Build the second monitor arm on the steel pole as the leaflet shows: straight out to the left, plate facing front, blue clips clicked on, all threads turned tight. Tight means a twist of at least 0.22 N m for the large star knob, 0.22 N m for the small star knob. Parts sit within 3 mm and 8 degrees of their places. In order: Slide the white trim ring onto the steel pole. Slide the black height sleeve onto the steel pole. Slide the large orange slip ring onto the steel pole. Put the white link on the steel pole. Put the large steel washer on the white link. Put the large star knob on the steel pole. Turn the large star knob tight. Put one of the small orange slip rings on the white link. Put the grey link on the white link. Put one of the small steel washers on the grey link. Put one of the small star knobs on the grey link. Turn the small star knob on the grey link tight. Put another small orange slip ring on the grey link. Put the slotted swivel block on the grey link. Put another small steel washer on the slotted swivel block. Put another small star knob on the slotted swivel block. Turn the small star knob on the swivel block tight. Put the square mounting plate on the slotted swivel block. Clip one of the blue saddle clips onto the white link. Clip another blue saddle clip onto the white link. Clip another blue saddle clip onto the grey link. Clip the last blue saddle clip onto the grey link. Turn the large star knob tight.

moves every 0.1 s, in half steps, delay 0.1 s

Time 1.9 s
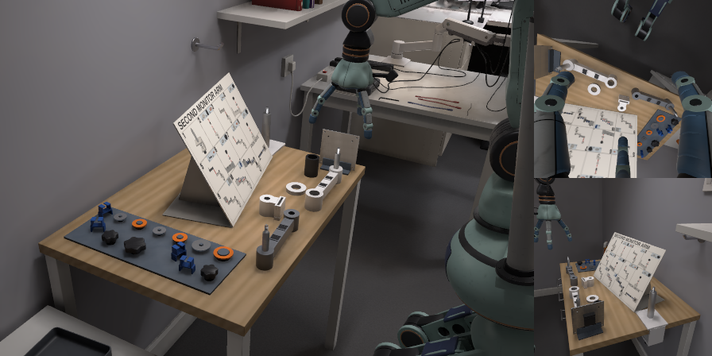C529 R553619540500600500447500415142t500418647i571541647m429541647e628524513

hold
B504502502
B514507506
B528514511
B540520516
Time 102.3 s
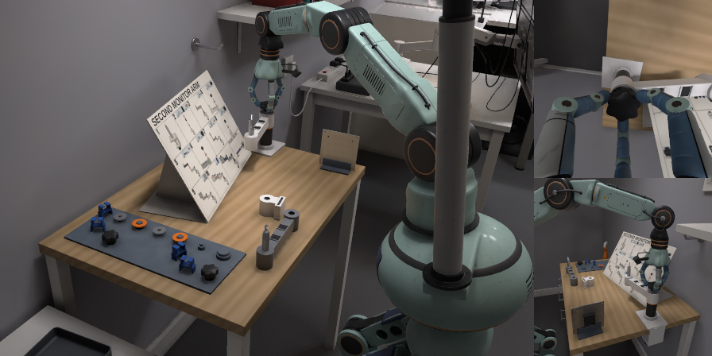C529 R506649642500600500414500449042t500471646i525514646m475515646e550573569

R500498500500604500500
R500498500500604500500
R500498500500606500500
R500498500500606500500
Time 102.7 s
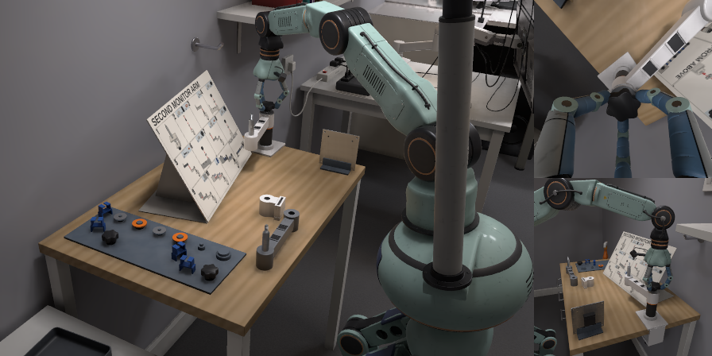C529 R506649642500600500401500516042t500471646i525514646m475515646e550573569

R500498500500604500500
R500498500500606500500
R500498500500606500500
R500498500500604500500
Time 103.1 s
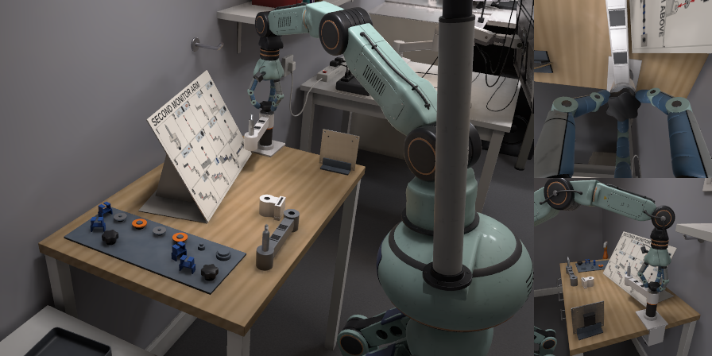C529 R506649642500600500443500582042t500471646i525514646m475515646e550573569

R500498500502604501500
R500498500502606501500
R500498500500604500500
R500498500500604500500
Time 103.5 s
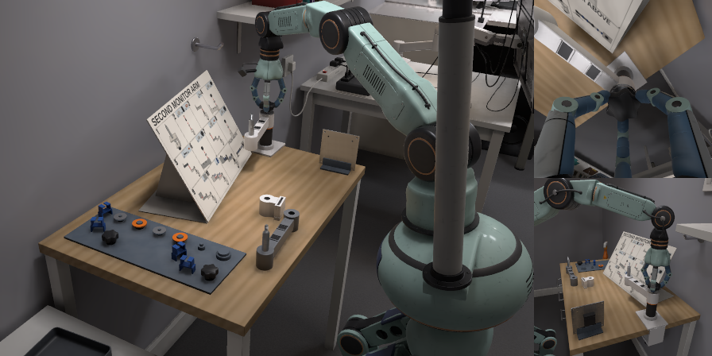C529 R505649642500600501518499598042t500471646i525514646m475515646e550573569

R500498500500604500500
R500498500500606500500
R500498500500604500500
R500498500502604501500
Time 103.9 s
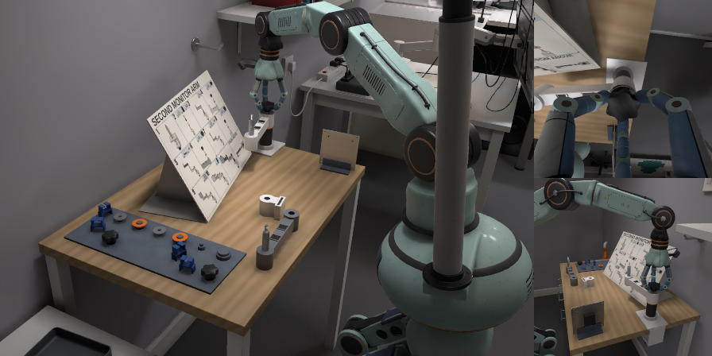C529 R505649642500600500583500556042t500471646i525514646m475515646e550573569

R500498500502606501500
R500498500500606500500
R500498500500604500500
R500496500500604500500
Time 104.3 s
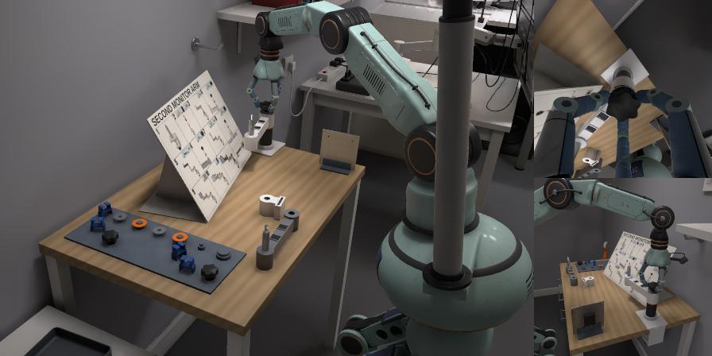C529 R505649642500600500595500470042t500471646i525514646m475515646e550573569

R500496500500598500500t500520492i474486487m526485487
R500498500500562500500t500507498i491495497m509495497
Rt500499500i501500500m499500500
Rt500497500i502501500m498501500
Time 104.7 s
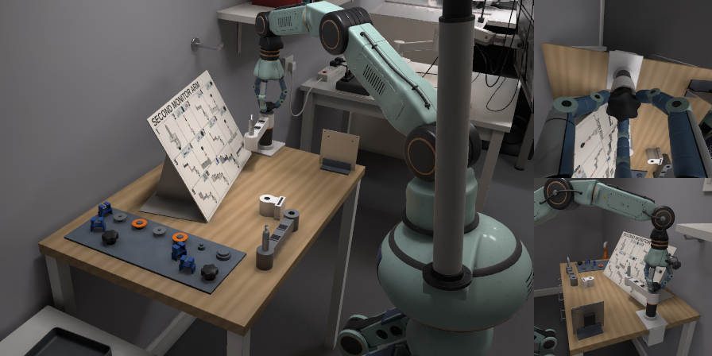C529 R505649642500600500565500424043t500471646i525515646m474515647e550573569

Rt500495500i504502500m496502500
Rt500494500i505503500m495503500
hold
hold
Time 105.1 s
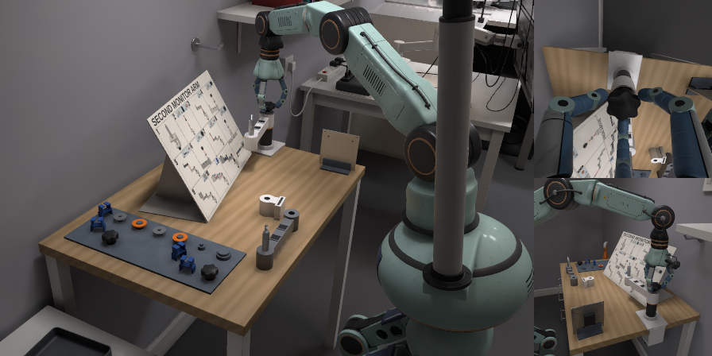C529 R505649642500600500564500423055t500464646i531517646m470518647e550573569

R500500500500494500500m499500500
R500500500500456500500
R500500500500416500500
R500500500500400500500
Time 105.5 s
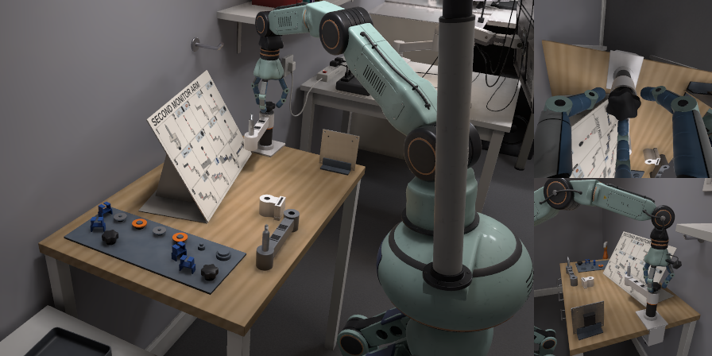C529 R505649642500600500575500433058t500463646i532518647m468519647e550573569

R500500500500396500500
R500500500500394500500
R500500500500394500500
R502500501500394500500
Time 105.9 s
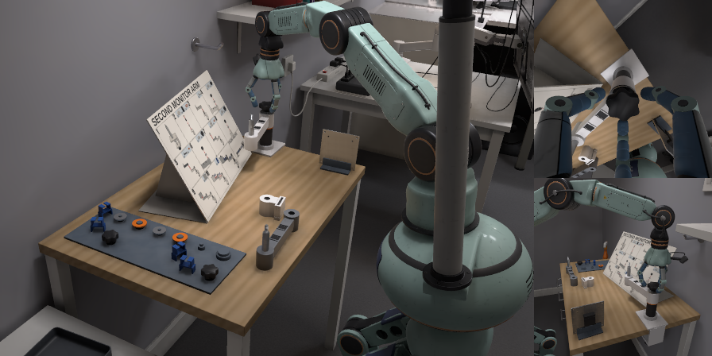C529 R505649642500600500599500514058t500463646i532518647m468518647e550573569

R502500501500396500500
R500500500500394500500
R498500499500394500500
R500500500500396500500
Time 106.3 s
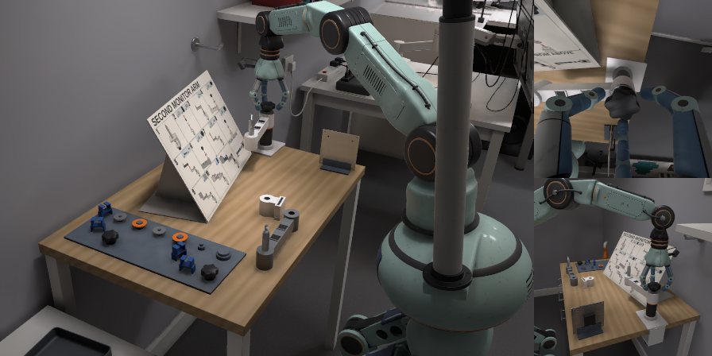C529 R506649642500600501567500575058t500463646i532518647m468518647e550573569

R500500500500396500500
R500500500500394500500
R500500500500396500500
R500500500500394500500
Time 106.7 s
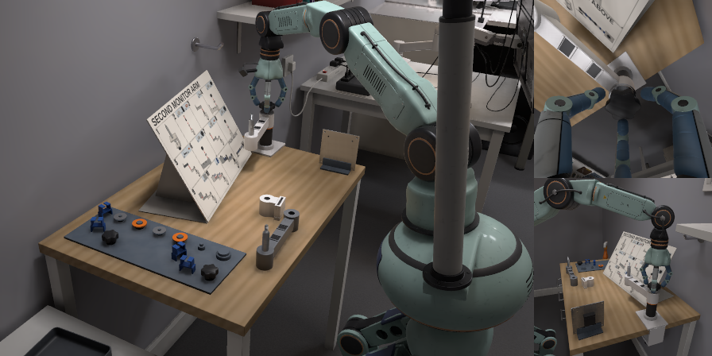C529 R505649642500600501494499600058t500463646i532518647m468518647e550573569

R500500500500396500500
R500500500501394498500
R500500500501394498500
R500500500498396499500
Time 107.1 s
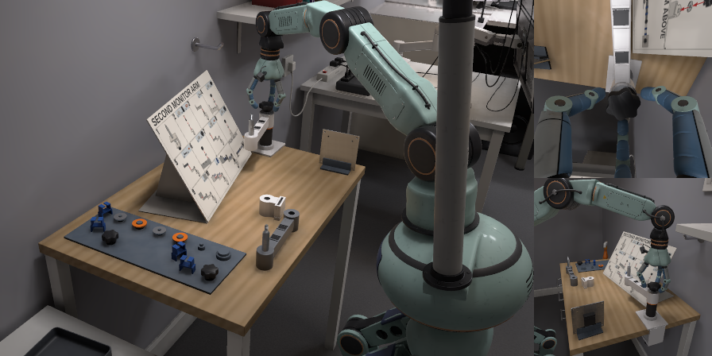C529 R506649642500600501424500565058t500463646i532518647m468518647e550573569

R500500500498396499500
R500500500500396500500
R500500500500394500500
R500500500500394500500
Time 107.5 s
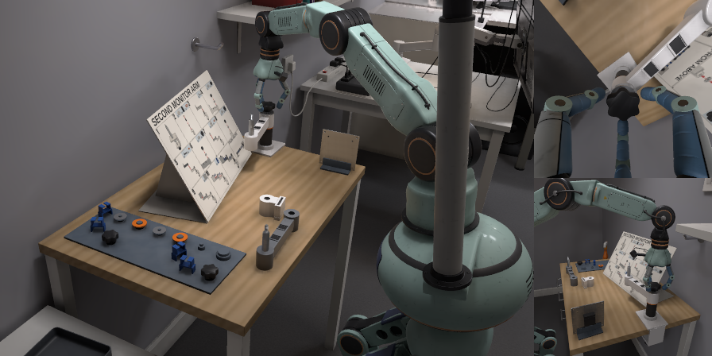C529 R505649642500600500400500492058t500463646i532518647m468518647e550573569

R500500500500396500500
R500500500500396500500
R501500498500396500500
R500500500500394500500
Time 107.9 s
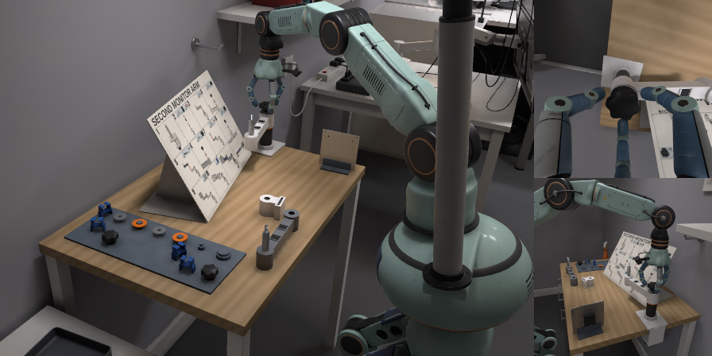C529 R506649643500600500436500423058t500463646i532518647m468518647e550573569

R500500500500396500500
R500500500500394500500
R500500500500402500500t500504500i496498500m505497500
R500502500500440500500
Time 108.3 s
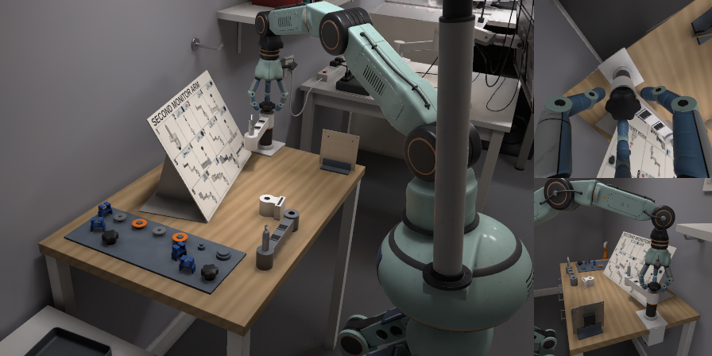C529 R506649642500600500510500401058t500463646i532518647m468518647e550573569

R500502500500478500500t500504500i496498500m505497500
Rt500504500i496498500m505497500
Rt500504500i496498500m505497500
Rt500504500i496498500m500500499
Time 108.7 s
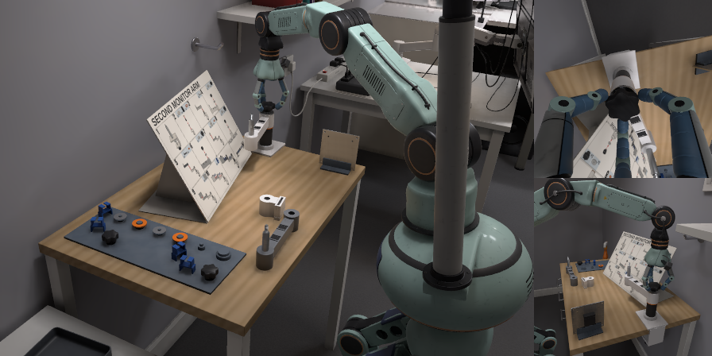C529 R505649642500600500537500407048t500468646i528516646m473516647e550573569

Rt500504499i494497498m507496497
R500502500500508500500t500515494i481489491m521488490
R500502500500544500500t500524489i470482483m533481482
R500500500500584500500t500527487i467481480m535480478
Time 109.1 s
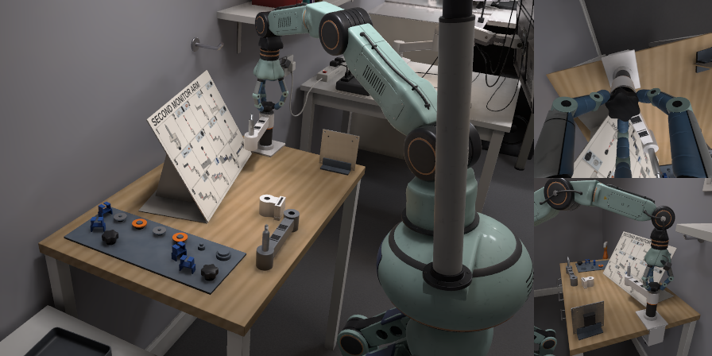C529 R505649642500600500524500403042t500471646i526514646m475515646e550573569

R500498500500602500500i467482480m533480479
R502498501500604500500
R502498501500604500500
R500498500500606500500i467483480
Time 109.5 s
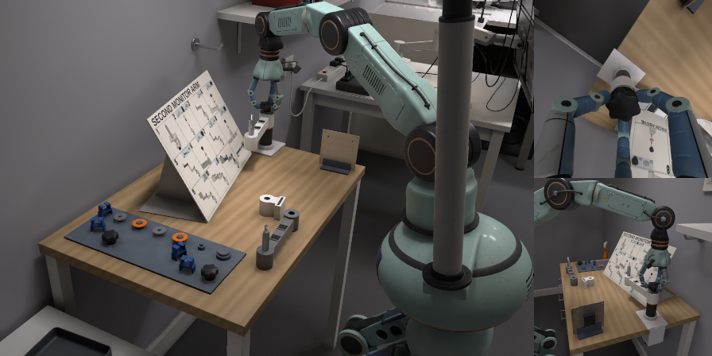C529 R505649642500600500448500415042t500471646i526514646m476515646e550573569

R500498500500604500500
R500498500500606500500
R500498500500606500500
R500498500500604500500
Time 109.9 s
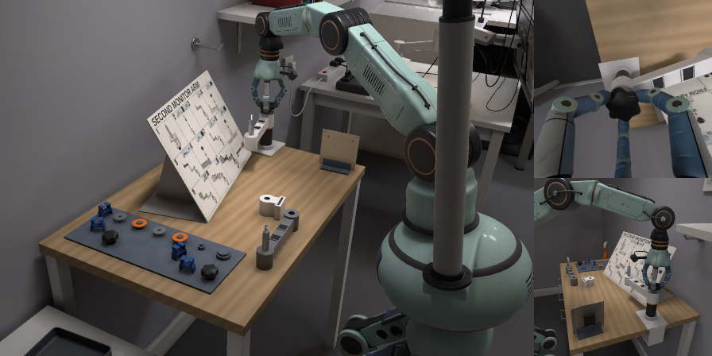C529 R505649642500600500405500467042t500471646i526514646m476515646e550573569

R500498500500606500500
R500498500500606500500i466483480m532479479
R500498500500604500500
R500498500500604500500
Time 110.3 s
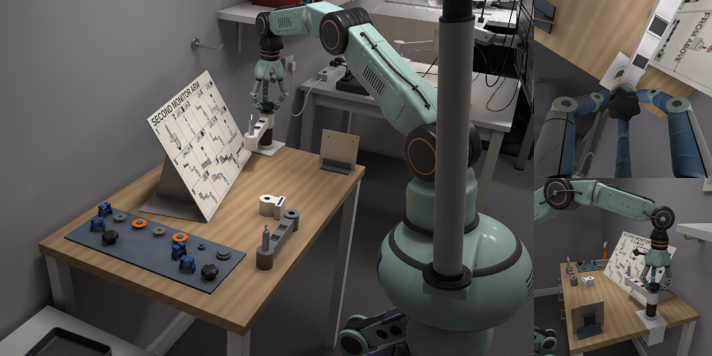C529 R506649642500600500411500545042t500471646i526514646m476515646e550573569

R500498500500604500500
R500498500500606500500
R500498500500606500500
R500498500500606500500
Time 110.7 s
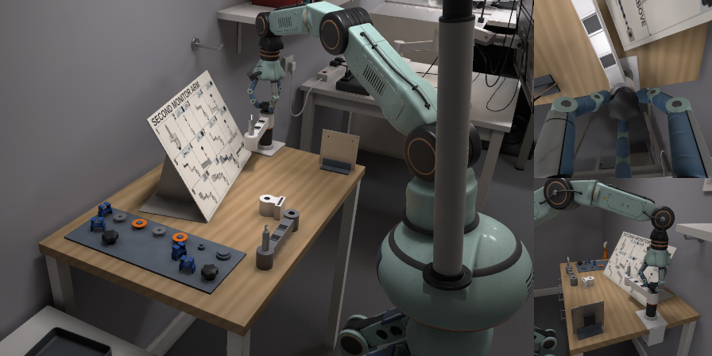C529 R506649642500600500469500595041t500471646i525514646m475514646e550573569

R500498500500606500500
R500498500500602500500
R500498500500606500500
R500498500500606500500
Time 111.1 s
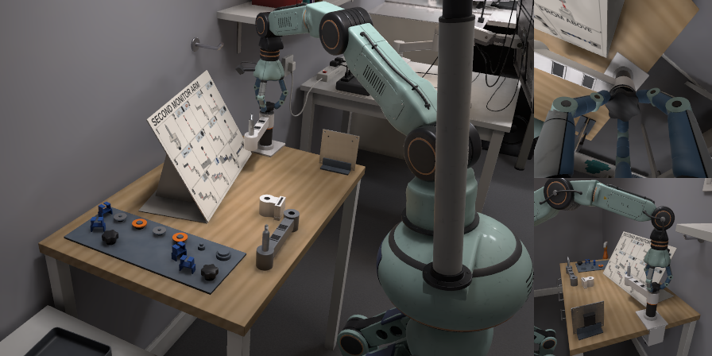C529 R506649642500600500555500583041t500471646i525514646m475514646e550573569

R500498500500604500500
R500496500500604500500
R500496500500604500500
R500496500500606500500
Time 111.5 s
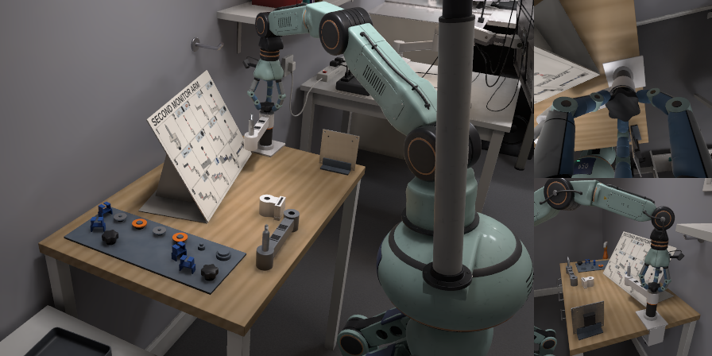C529 R505649642500600500596500529041t500471646i525514646m475514646e550573569

R500496500500604500500
R500496500500606500500
R500496500502606501500
R500496500502598501500t500520492i474487487m525483487
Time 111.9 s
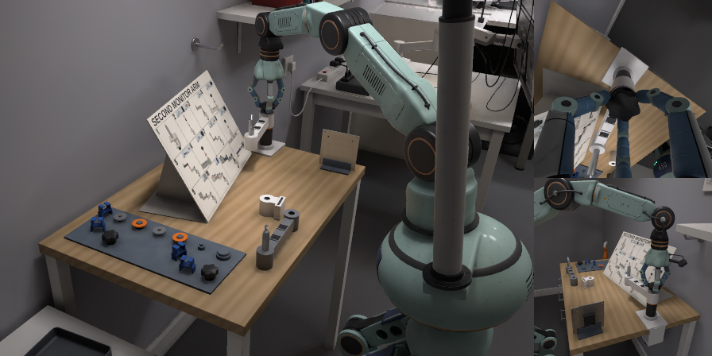C529 R505649642500600500588500452041t500471646i525515646m475514646e550573569

R500496500500560500500t500507498i490495497m509494497
Rt500499500i501500500m499500500
R500498500500504500500t500497500i503501500m498501500
Rt500495500i504502500m496502500
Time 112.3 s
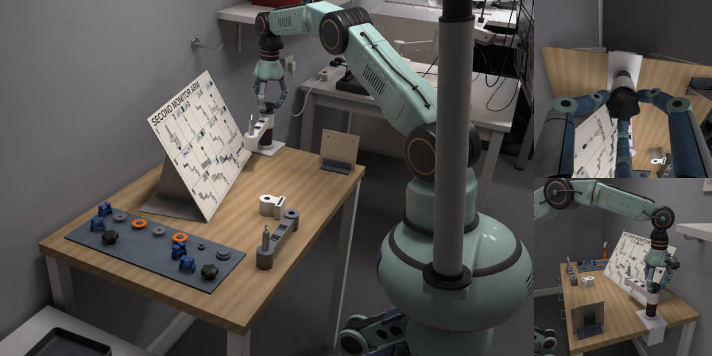C529 R505649642500600501564500423045t500469646i527515646m473515647e550573569

Rt500494500i505503500m495503500
hold
hold
R500500500500492500500
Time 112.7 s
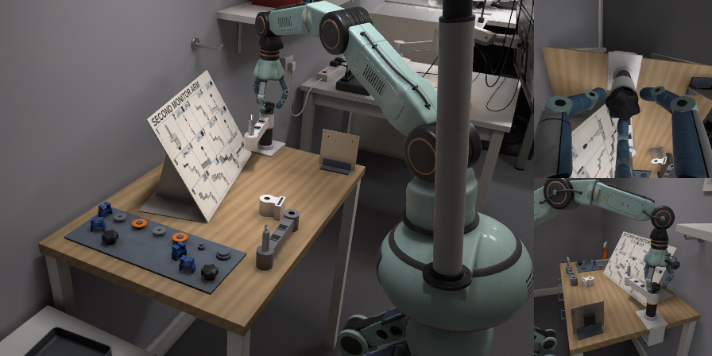C529 R505649642500600501564501423057t500463646i532518646m468518647e550573569

R500500500500456500500
R500500500500416500500
R500500500500400500500
R500500500500396500500
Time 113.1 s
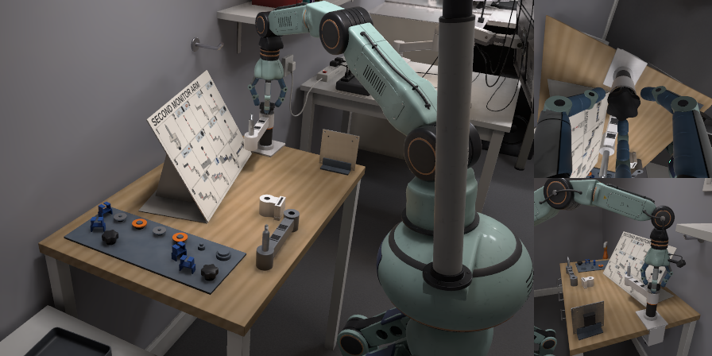C529 R505649642500600501590500457058t500463646i532518646m468519647e550573569

R500500500500396500500
R500500500500394500500
R500500500500396500500
R500500500500396500500
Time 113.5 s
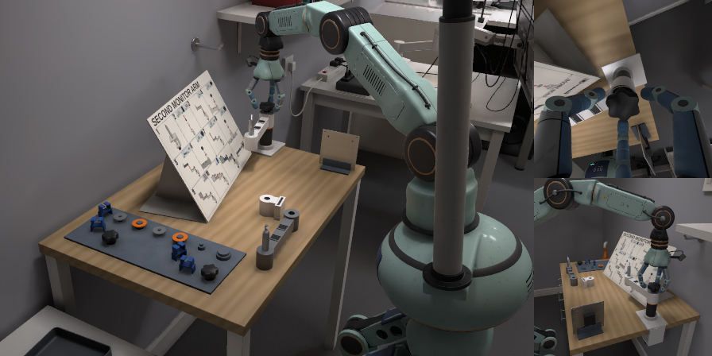C529 R505649642500600501594500534058t500463646i532518646m468519647e550573569

R500500500500396500500
R500500500500396500500
R500500500500394500500
R500500500500396500500
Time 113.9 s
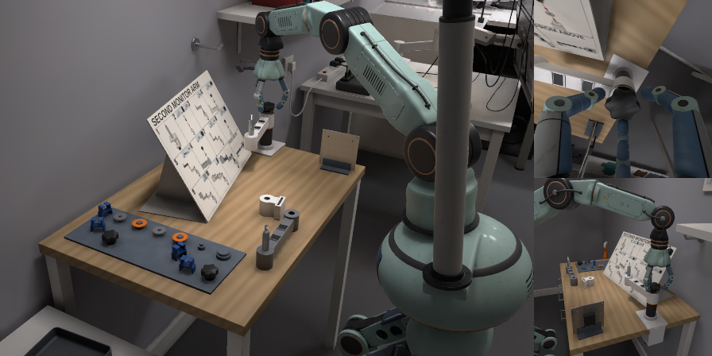C529 R505649642500600501532500595058t500463646i532518646m468519647e550573569

R500500500500396500500
R500500500500394500500
R500500500501394498500
R500500500501396498500
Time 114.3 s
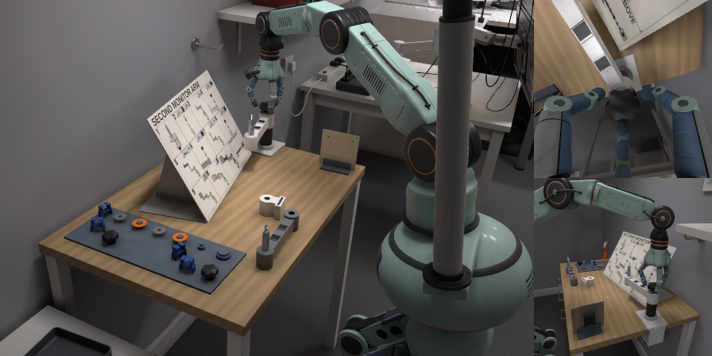C529 R505649642500600501464499593058t500463646i532518646m468519647e550573569

R500500500498394499500
R502500501498396499500
R500502500500396500500
R500500500500396500500
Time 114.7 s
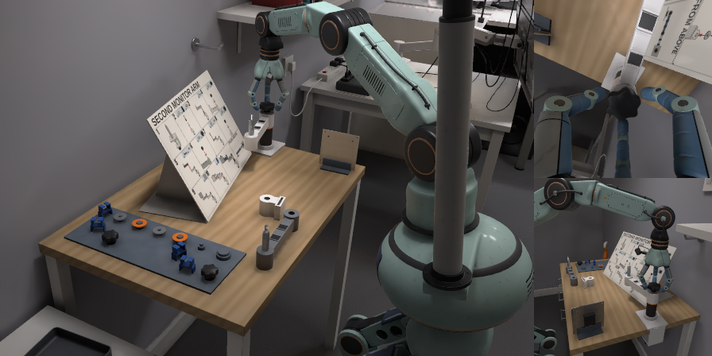C529 R506649643500600500408500540058t500463646i532519646m468519647e550573569

R500500500500396500500
R500500500500396500500
R500500500500396500500
R500500500500396500500
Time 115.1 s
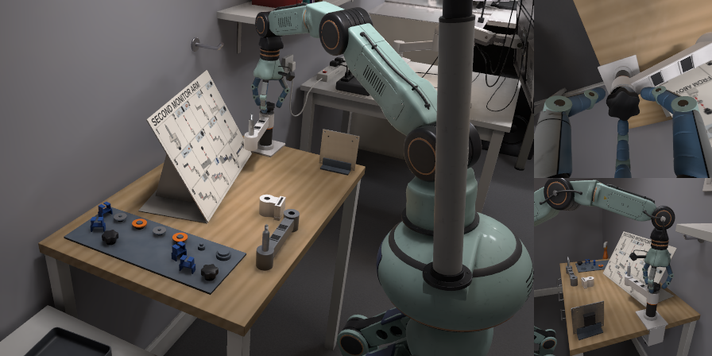C529 R506649642500600500407500462058t500463646i532519646m468519647e550573569

R500500500500396500500
R500500500500394500500
R500500500500394500500
R500500500500396500500
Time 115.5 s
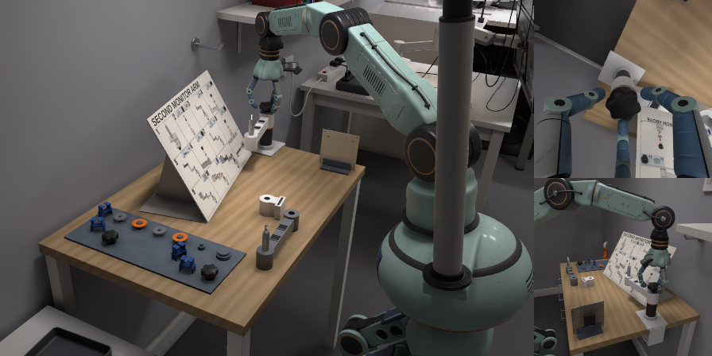C529 R506649643500600500462500407058t500463646i532519646m468519647e550573569

R500500500500398500500
R501500498500402500500t500504500i496498500m505497499
R501500498500438500500
R500502500t500504500i496498500m505497500
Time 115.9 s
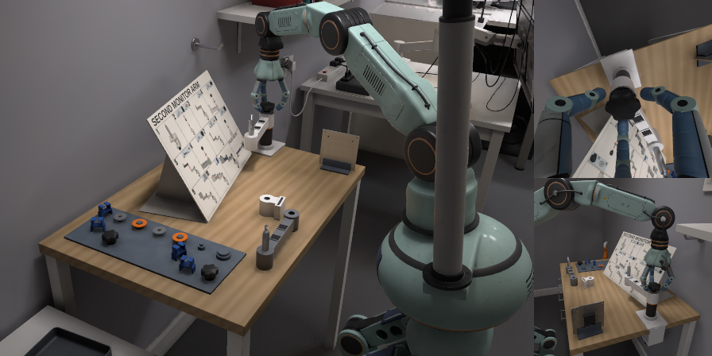C529 R506649642500600500533500406054t500465646i531518646m470517646e550573569

Rt500504500i496498500m504498500
Rt500504500i496498500m499500500
Rt500499500i496498500
Rt500505499i493496498m508495498
R500500500500506500500t500516494i481488491m522487490
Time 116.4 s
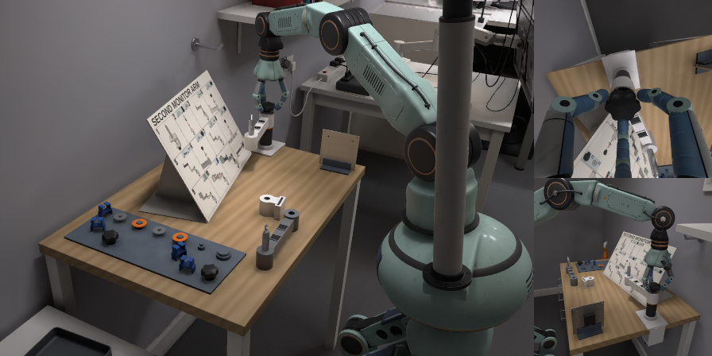C529 R506649642500600500536500407048t500468646i527516647m471516647e550573569

R498500499502544501500t500526489i470482482m532481482
R500500500502584501500t500527488i467481480m533480480
R500498500500602500500t500526488
R499498502500606500500i467483480m531480481
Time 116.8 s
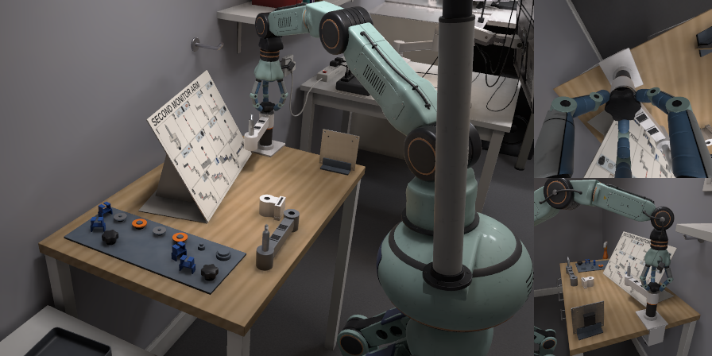C529 R505649642500600501505501400043t500470646i526514646m475516646e550572569

R499498502500604500500
R500498500500604500500
R500498500500604500500
R500498500500606500500
